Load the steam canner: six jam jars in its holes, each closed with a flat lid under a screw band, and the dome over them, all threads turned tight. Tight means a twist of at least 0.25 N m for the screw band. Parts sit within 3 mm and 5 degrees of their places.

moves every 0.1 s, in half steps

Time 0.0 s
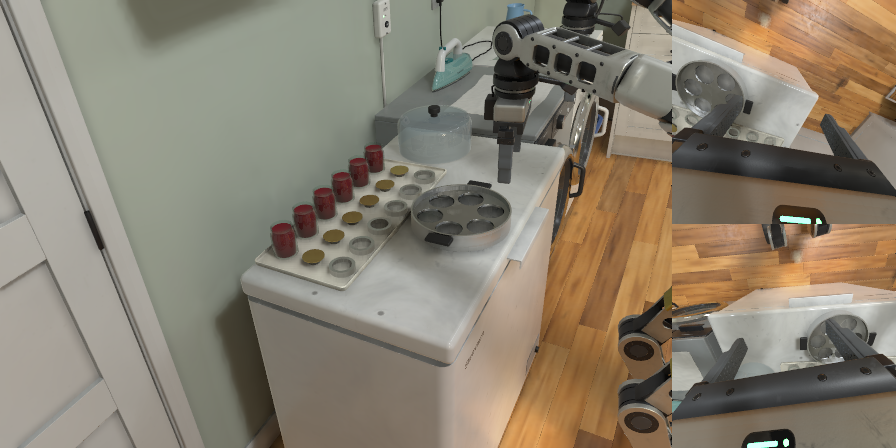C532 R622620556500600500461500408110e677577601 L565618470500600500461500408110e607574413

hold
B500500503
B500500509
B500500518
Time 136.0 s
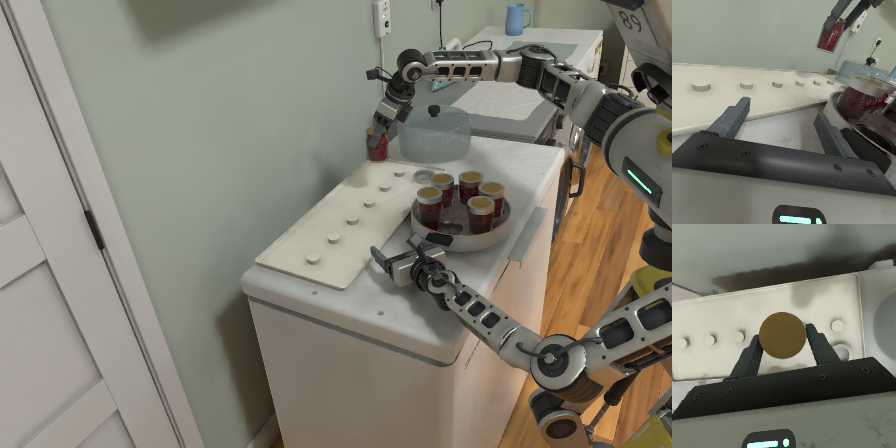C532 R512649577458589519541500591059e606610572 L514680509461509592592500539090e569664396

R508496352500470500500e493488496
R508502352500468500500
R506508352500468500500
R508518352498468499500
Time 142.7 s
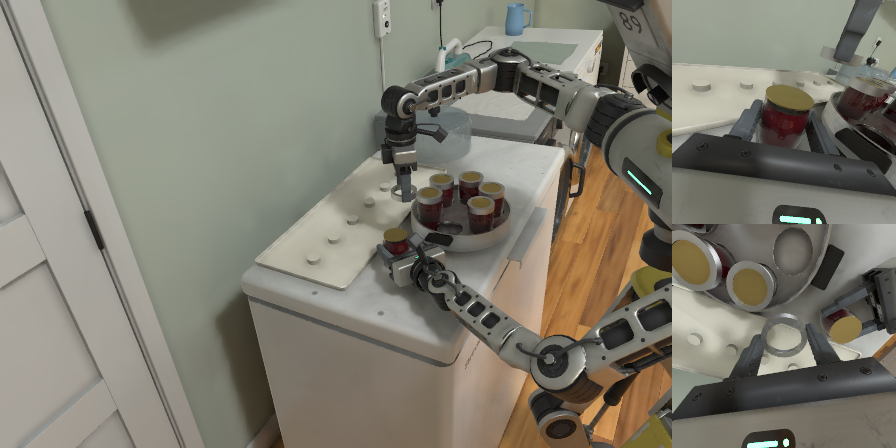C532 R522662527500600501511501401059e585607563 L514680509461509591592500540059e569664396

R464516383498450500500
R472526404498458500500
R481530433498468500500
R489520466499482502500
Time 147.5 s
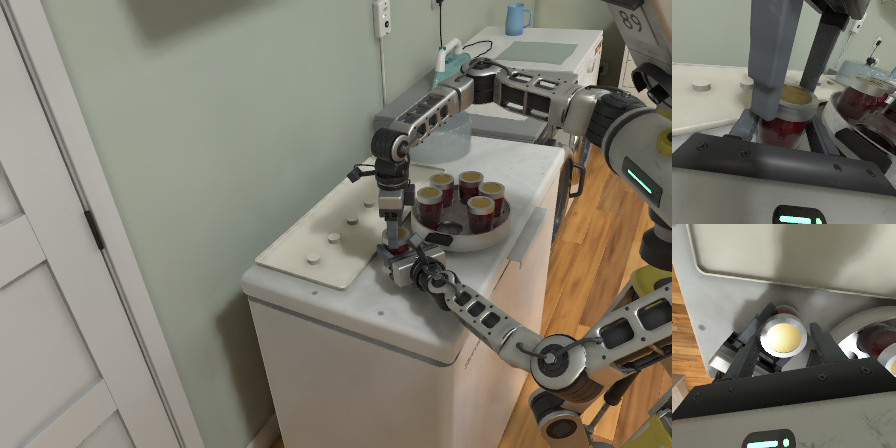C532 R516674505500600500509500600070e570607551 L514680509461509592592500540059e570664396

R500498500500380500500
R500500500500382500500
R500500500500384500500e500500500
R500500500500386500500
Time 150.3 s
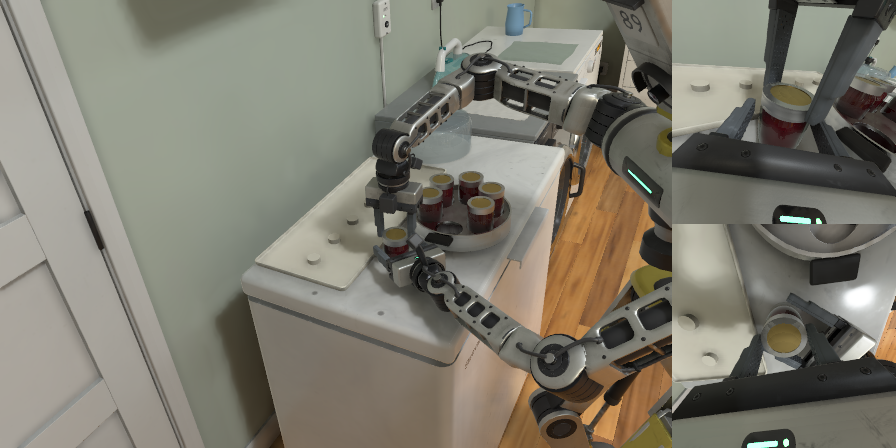C532 R516674505500600500590500456059e570605551 L514680509461509592592500539090e570664396

hold
R500496500
R500478500500496500500
R500450500500490500500
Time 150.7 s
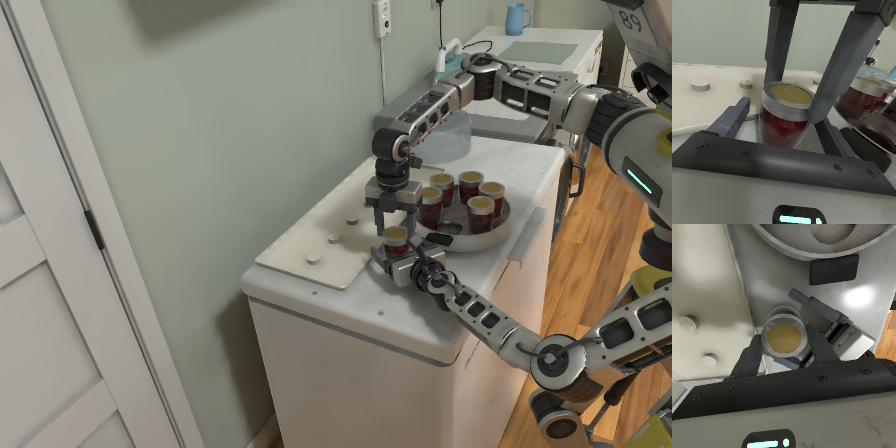C532 R516672505500600500590500457059e570604551 L514680509461509592592500539090e569664396

R504414501500472500500
R509386504500454500500
R522382513500446500500
R538396521500446500500e536466520
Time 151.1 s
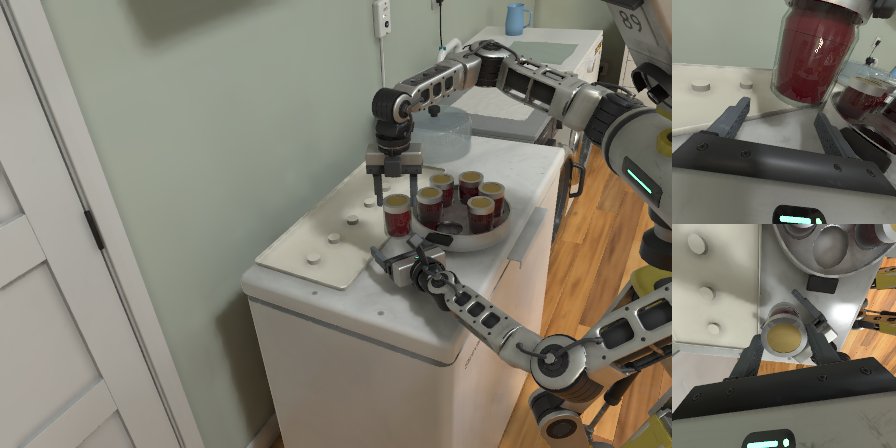C532 R518650506500600500599500486059e573597553 L514680509461509592592500539090e570664396

R557426531500452500500
R572456540500454500500
R585492549500452500500
R592524553500448498500
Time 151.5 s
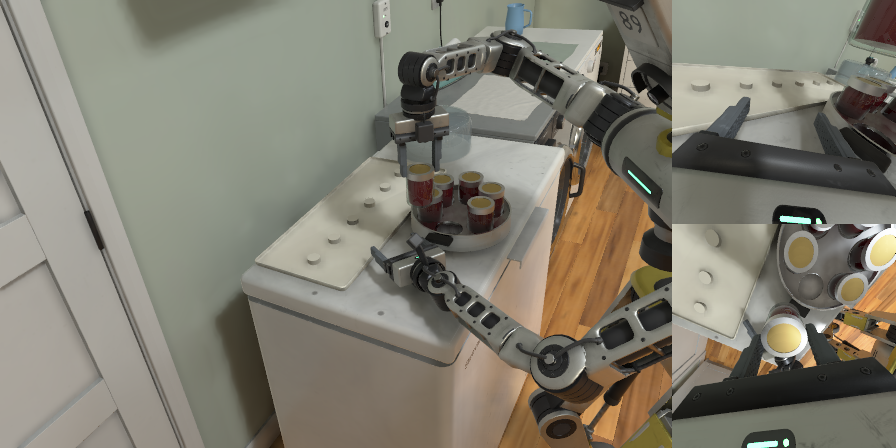C532 R533640515499600500597501523059e587597562 L514680509461509592592500539090e569664396

R582554545500448498500
R562574534500452500500
R538580519502458500500
R519572510501466498500
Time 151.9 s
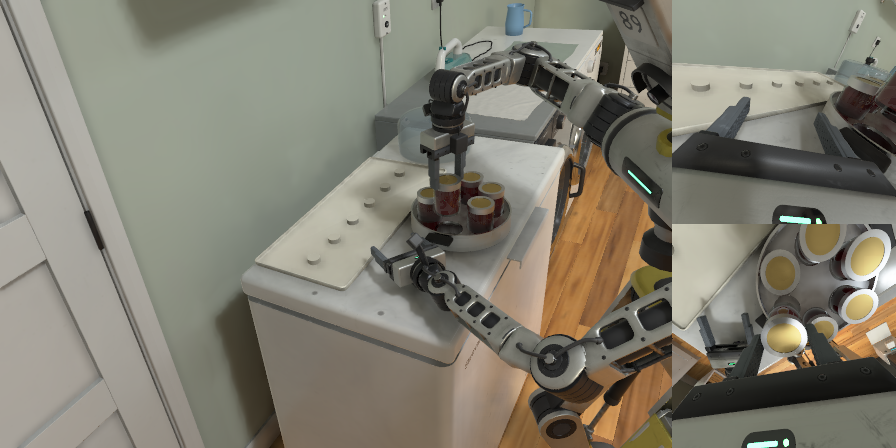C532 R547655523499600500583501556059e601608570 L514680509461509592592500539090e569664396

R507552502500480498500
R502530500
R500512500
hold
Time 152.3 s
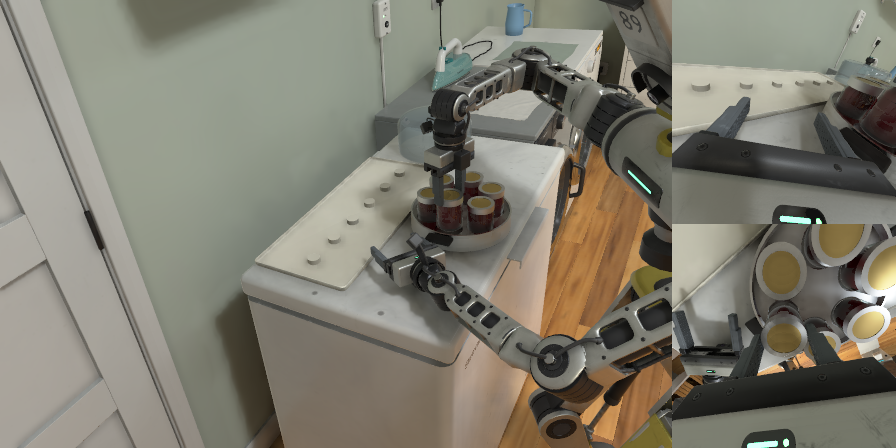C532 R548663523500600500577500563059e602610571 L514680509461509592592500539090e569664396

hold
hold
R500506500
R498516500
R500526500
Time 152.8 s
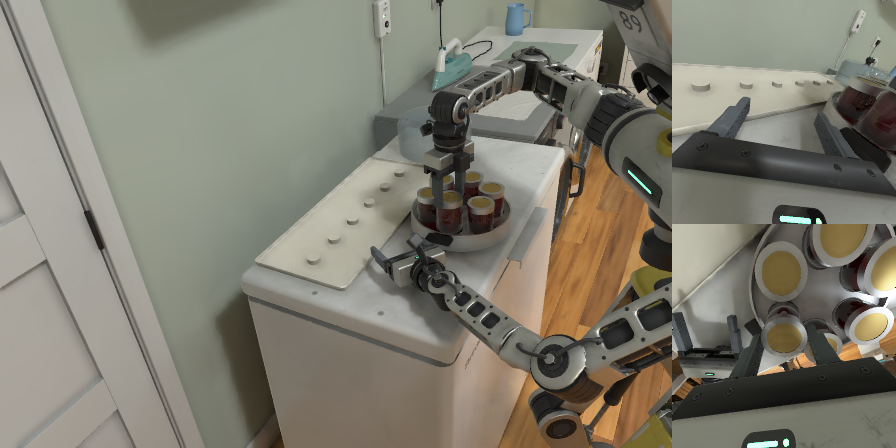C532 R548665523500600500578500563059e602610571 L514680509461509592592500539090e569664396

R500530500
R500520500
R500508500500500500511
hold
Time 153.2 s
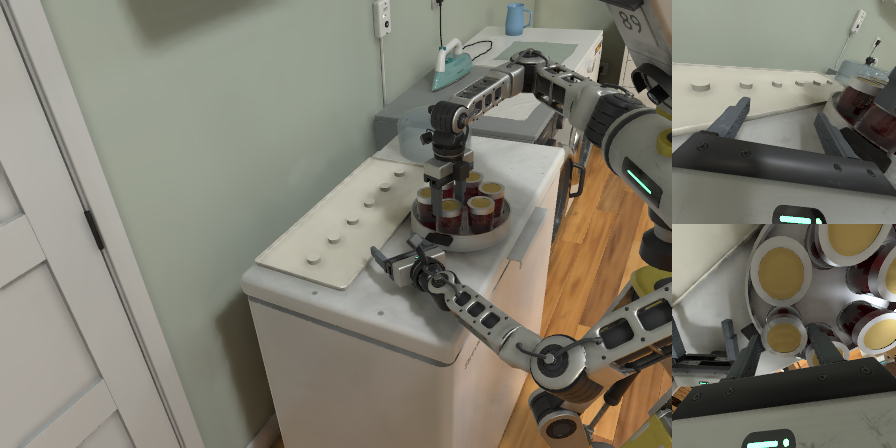C532 R548670523500600500577500563070e602611571 L514680509461509592592500539090e569664396

hold
hold
R501484504
R501466512502502501500
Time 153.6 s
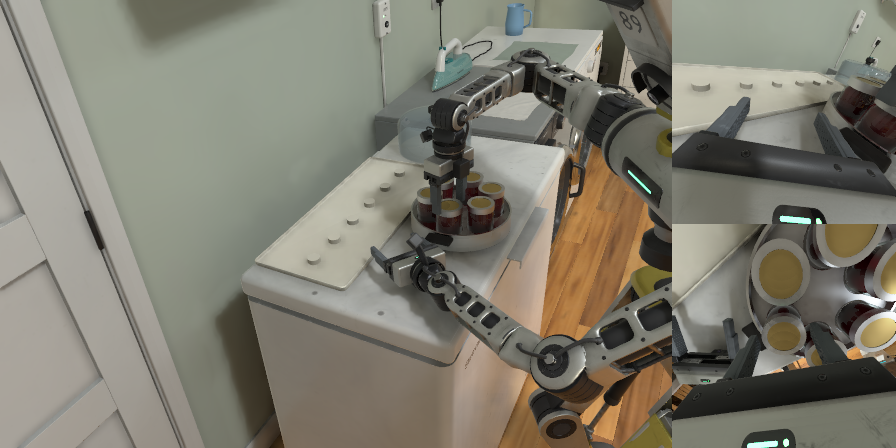C532 R548667524500600500578500563070e602611571 L514680509461509592592500539090e569664396

R503462543505504503500
R507470577505504505500
R509474609508506506500
R510478628512508507482
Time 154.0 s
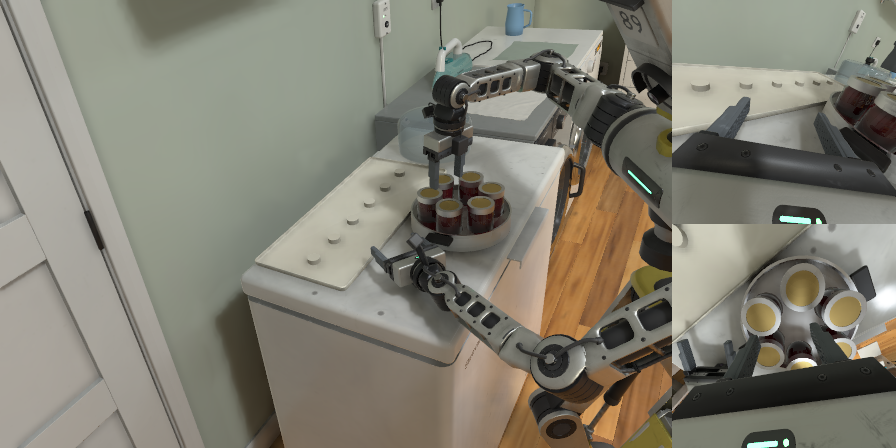C532 R549660542496600505580500560070e613614573 L514680509461509592592500539090e569664396

R511480633512510507500
R511484633512510507500e556526500
R510486636512508507500e545526497
R510486636512508507500e534520497
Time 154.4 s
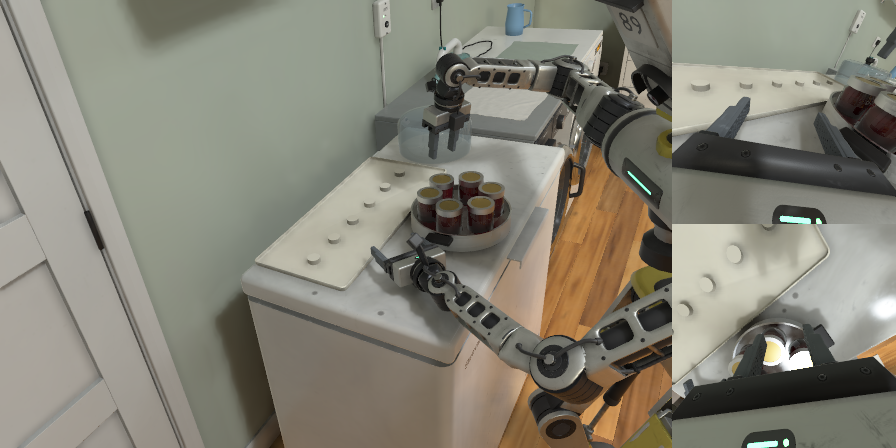C532 R551657572491599513584501554052e625619574 L514680509461509592592500539090e569664395

R510486636512508507500e526512498
R510488636514508507500e516510498
R510488636514508507500
R510490638514508507500
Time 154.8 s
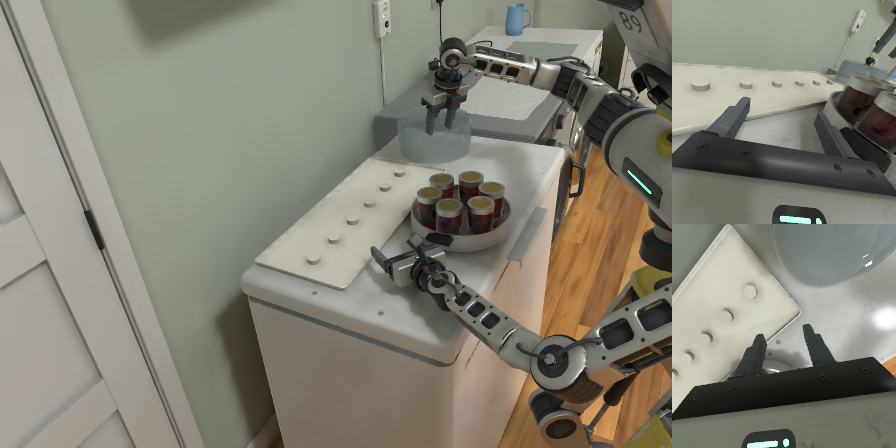C532 R554654602487597522587500549052e629621573 L514680509461509592592500539090e569664396

R510490638514510507500
R510490636514510507500
R508490636516508506500
R509492634516508506500
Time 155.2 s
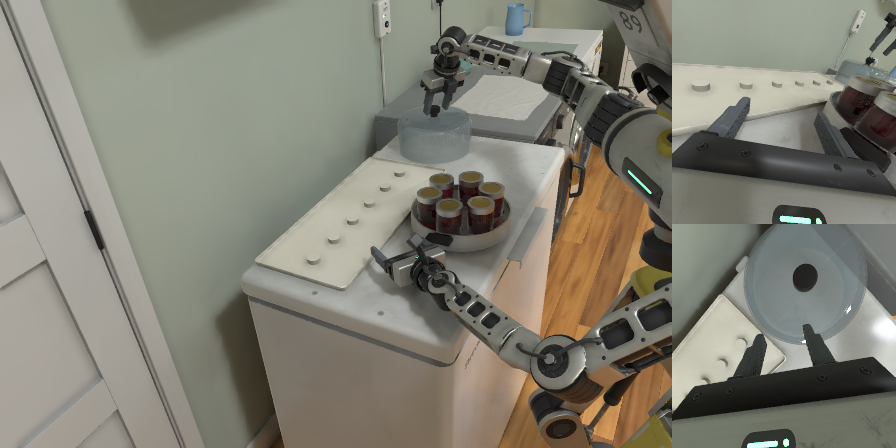C532 R557652631485593532590500543052e624618574 L514680509461509592592500539090e569664396

R507496618514506507500
R505502594512506505500
R501510553
R499516519
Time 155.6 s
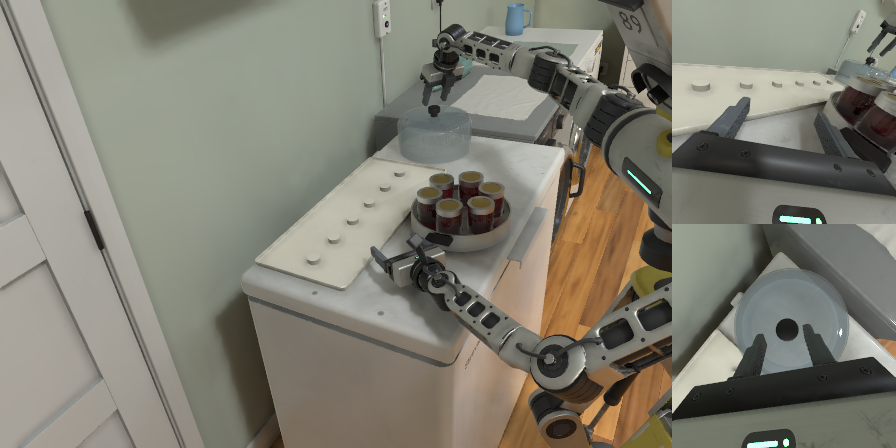C532 R558654648483591538592500540052e615614573 L514680509461509592592500539090e569664396

R497512503
hold
hold
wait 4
R498500500
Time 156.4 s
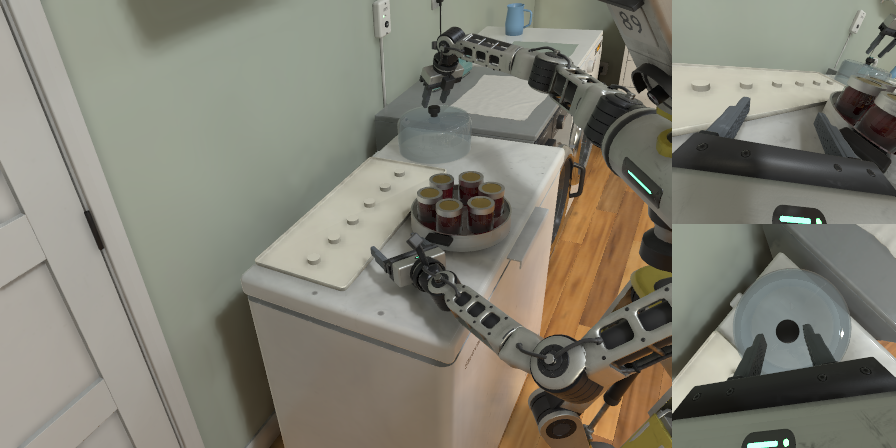C532 R558655648483591538592500540052e615615574 L514680509461509592592500539090e569664396

hold
hold
hold
R503504503
R504512509
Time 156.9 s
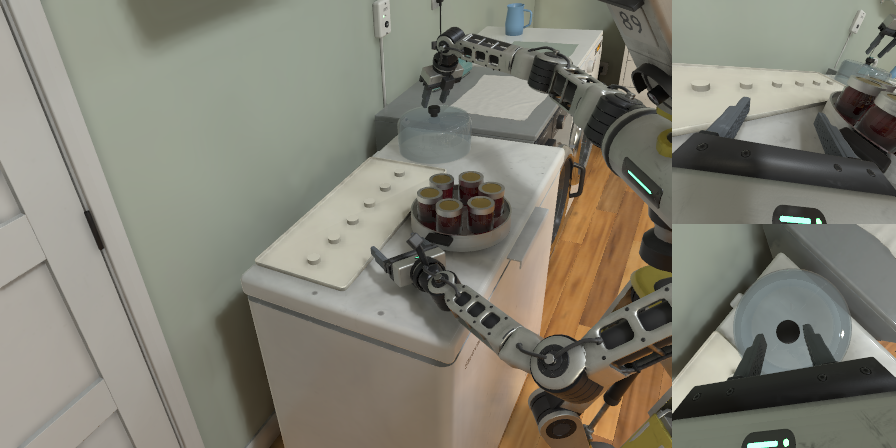C532 R558655648483591538592500540052e615614573 L514680509461509592592500539090e569664396

R504528507
R500538502
R502526501
R500510500500500500472
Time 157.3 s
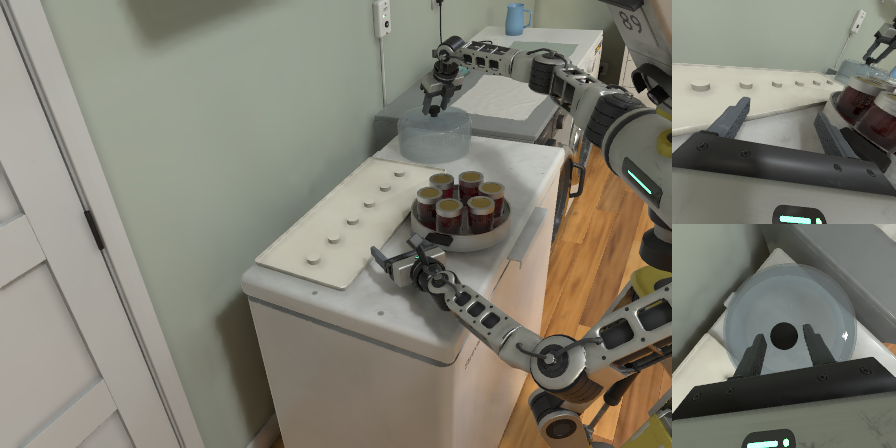C532 R558661649483591539592500540052e615615573 L514680509461509592592500539090e569664396

hold
hold
hold
R500496500
R500478500
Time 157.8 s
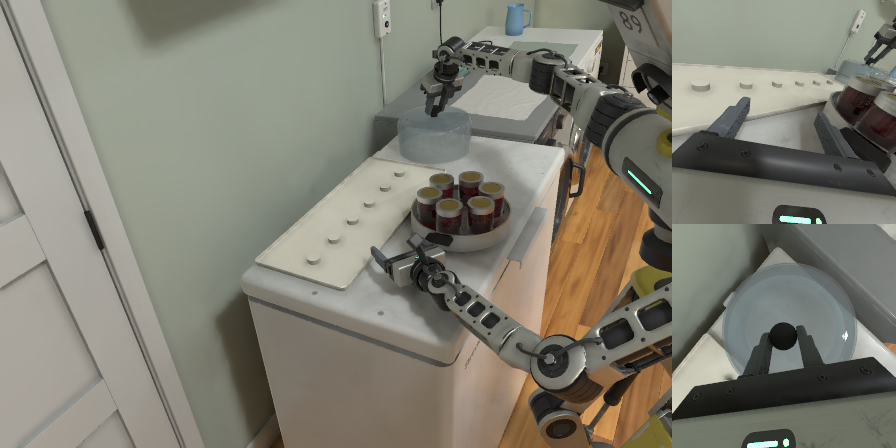C532 R558662649483591538592500540035e615615573 L514680509461509592592500539090e569664396

R499456496500496500500
R496438474500480502500
R496428452502464501500
R498432428502456500500
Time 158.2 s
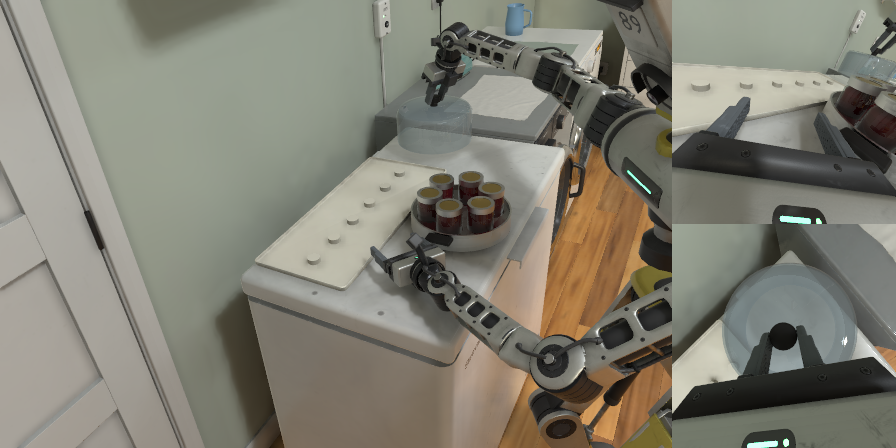C532 R558650644478591536585500553035e620616574 L514680509461509592592500539090e569664396

R495444408500452500500
R495454398500450500500
R498460393498450500500e544526493
R497466391498450500500e533526494
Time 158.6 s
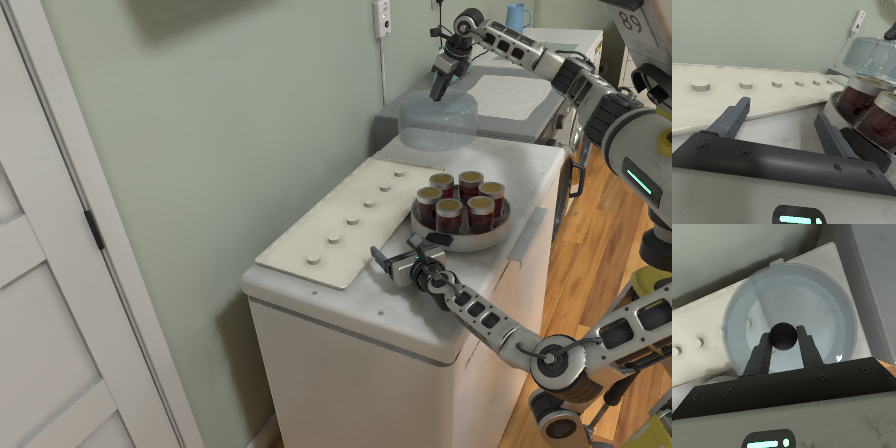C532 R557639622467591526560500580035e631620573 L514680509461509592592500539090e569664396

R497472389498450500500e528518495
R498474387500450500500e523516494
R498476385500448500500
R498480385498448500500
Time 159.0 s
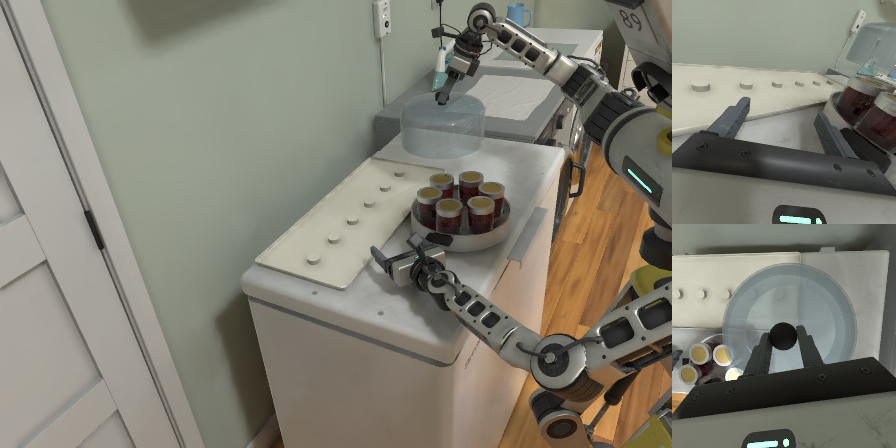C532 R557634598459591512526499597035e636624572 L514680509461509592592500539090e570664396

R500484385498450500500
R500484385500450500500e500506500
R500486385500450500500e494504501
R500488385498448500500e490500502
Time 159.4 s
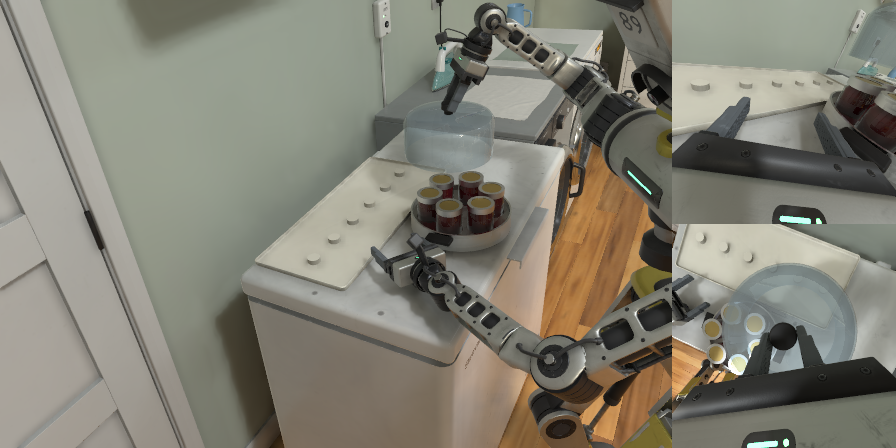C532 R557631573458591496489499599035e637625572 L514680509461509592592500539090e569664395

R502490384498448499500e486496503
R502494384500450500500e484496504
R500502386500450500500
R502512401498456499500
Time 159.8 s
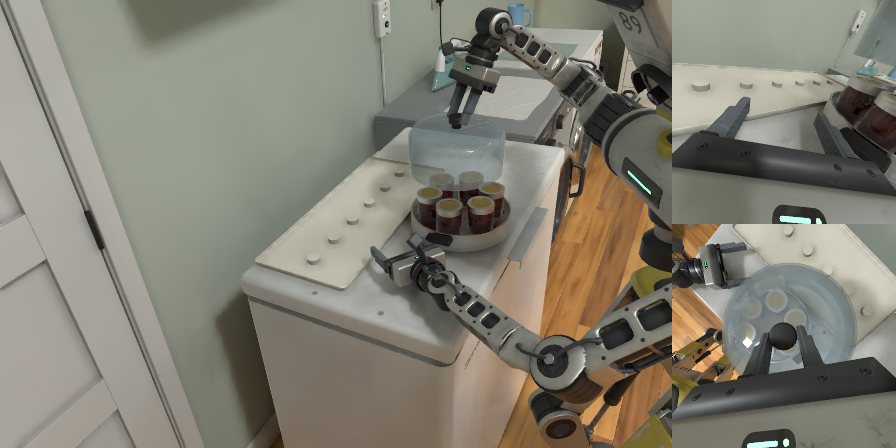C532 R557630549463591481452499588035e633624573 L514680509461509592592500539090e569664395

R503520423498464499500
R501516456498478500500
hold
hold
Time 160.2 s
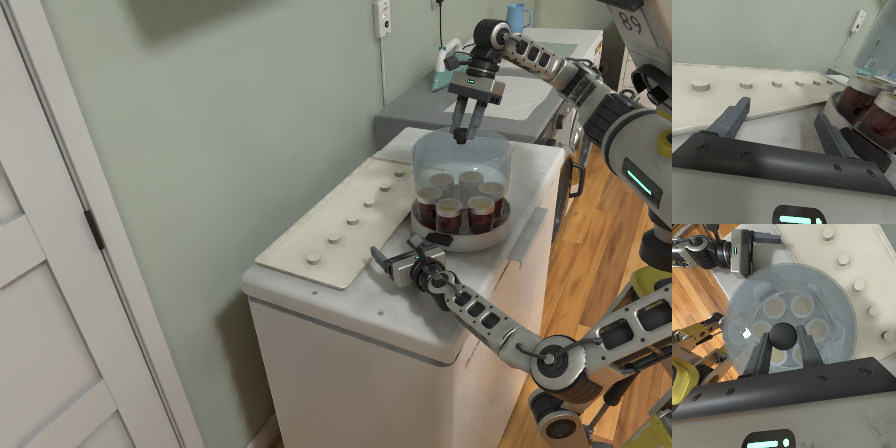C532 R557633538467591474438500578035e632623573 L514680509461509592592500539090e569664395

hold
R502508500
R501520498
R500530500
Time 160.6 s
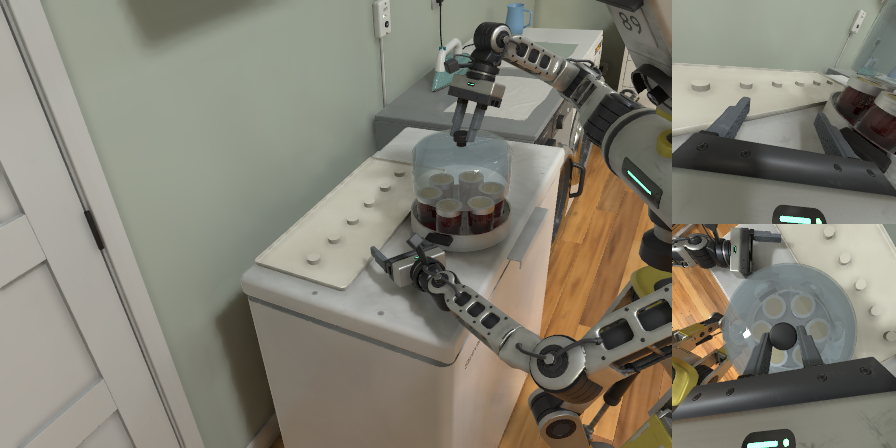C532 R557635538467591474438500578035e634623573 L514680509461509592592500539090e569664395

R500534500
R500534500e516516496
R500536500
R500536500
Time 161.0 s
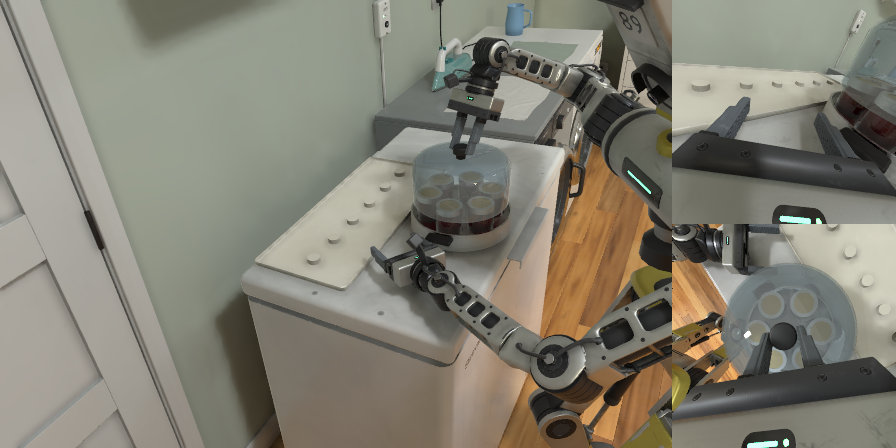C532 R557644538467591474438500578035e637626572 L514680509461509592592500539090e569664395

R502536500
R502534500
R502532500
R500520500
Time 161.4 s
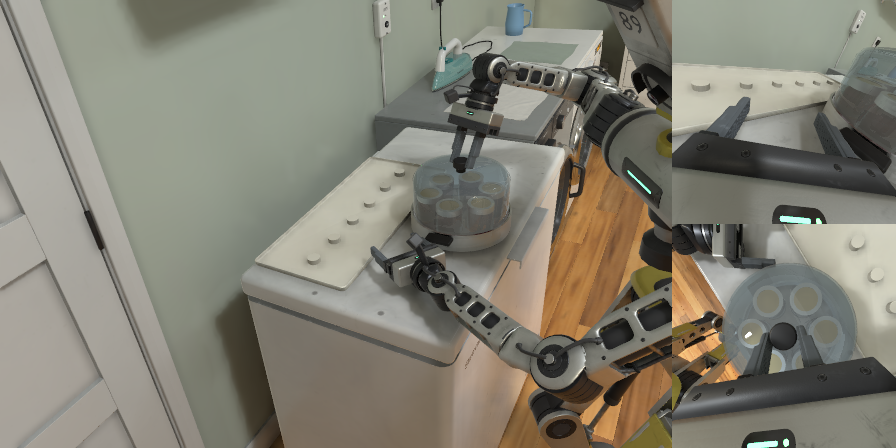C532 R557652538467591474438500578035e641627571 L514680509461509592592500539090e569664396

R500510500500500500521
hold
hold
hold
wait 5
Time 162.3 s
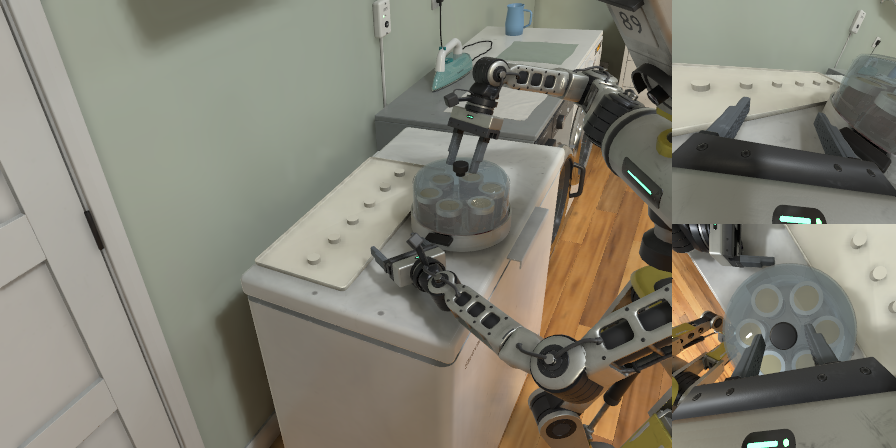C532 R557653538467591474438500578056e641627570 L514680509461509592592500539090e569664396

R502500501
hold
R500500500
hold
R500496500 L500496498
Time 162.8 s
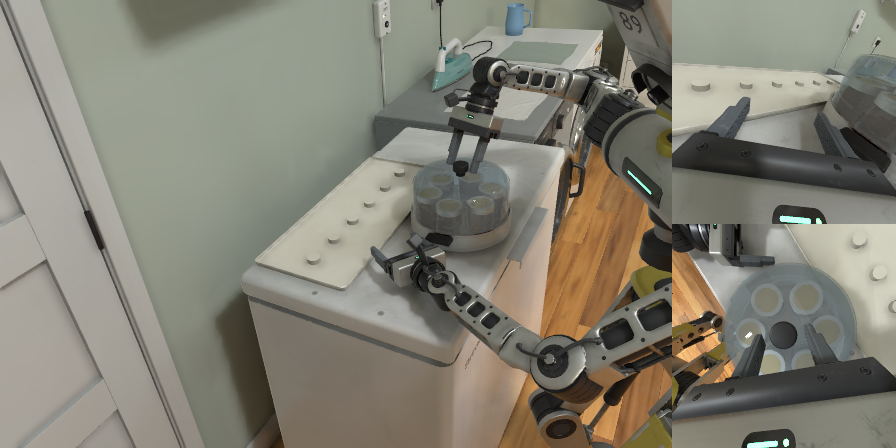C532 R557653538467591474438500578056e641627570 L514680509461509592592500539090e569664396

R500480500 L502484491
R500460500 L508468482
R500432500 L511450470
R500412498e455488511 L516438465
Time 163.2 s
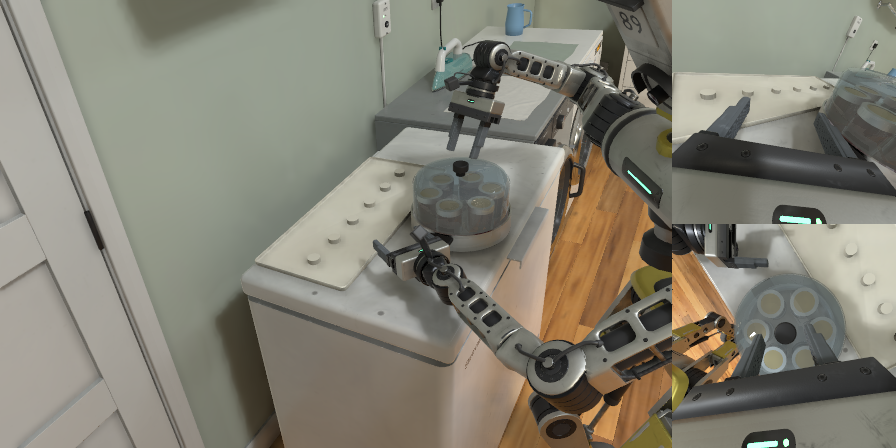C532 R557641538467591474438500578056e638625571 L516671504461509592592500539090e566660389

R500418498 L514446467
R500440500 L511460477
R500468500 L505478488
R500490500
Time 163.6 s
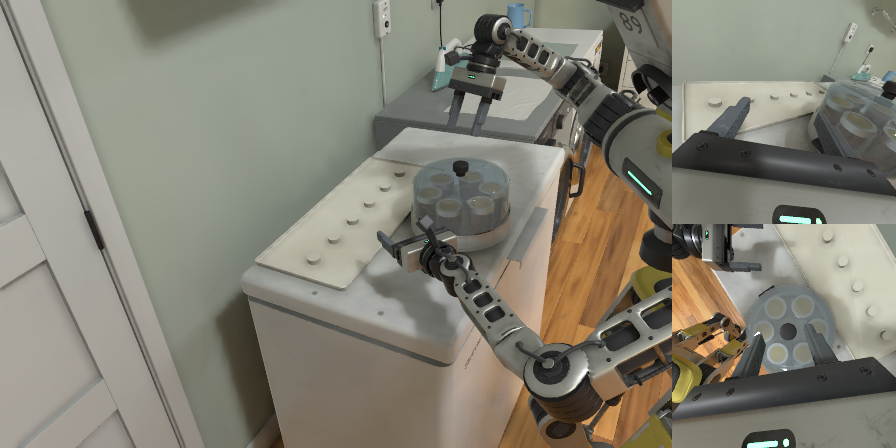C532 R557630538467591474438500578056e631622573 L518664500461509592592500539090e562654381

hold
hold
hold
hold
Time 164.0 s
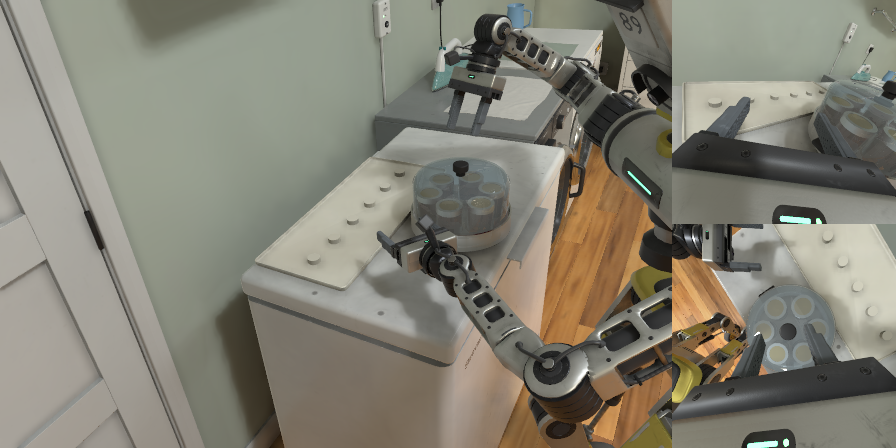C532 R557630538467591474438500578056e631622573 L518664500461509592592500539090e562654381

hold
hold
hold
hold
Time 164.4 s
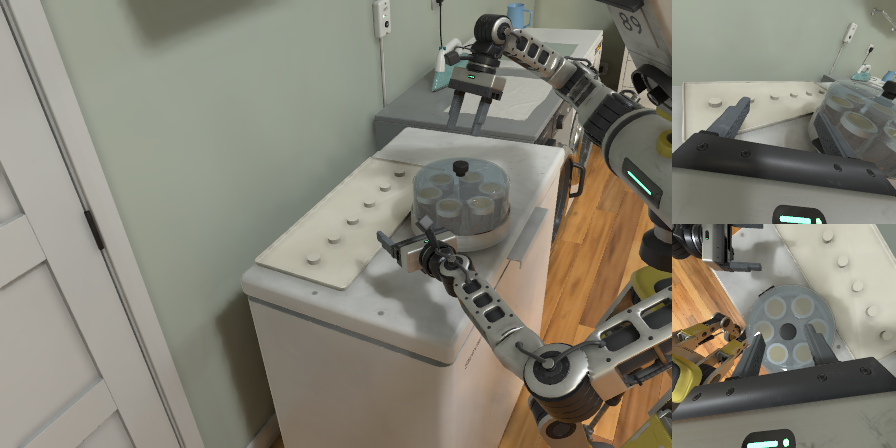C532 R557630538467591474438500578056e631622573 L518664500461509592592500539090e562654381

done
